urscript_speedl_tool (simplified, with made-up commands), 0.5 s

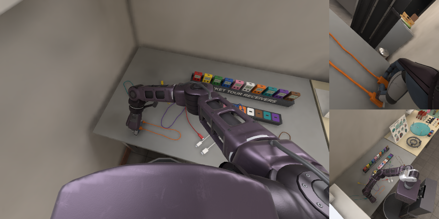R -128 631 213, -1 100 -2, -28 -2 -96, 8, tips 14 23 90, 15 50 92, 5 37 62, -8 34 55, -18 33 50. Base. Head 0 63. Camera 1432, 0 89 45, 100 0 0

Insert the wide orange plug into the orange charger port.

speedl(in_tool([0.000, 0.001, -0.011, 0.00, 0.00, 0.00]), a=5)
rq_move(255)
set_thumb([0.002, 0.017, -0.005])
set_index([0.001, -0.008, -0.007])
set_middle([0.000, 0.000, -0.009])
set_ring([0.000, 0.000, -0.006])
set_little([0.001, 0.000, -0.004])
set_base([0.000, 0.000, 0.000])
set_head([0.00, 0.00])
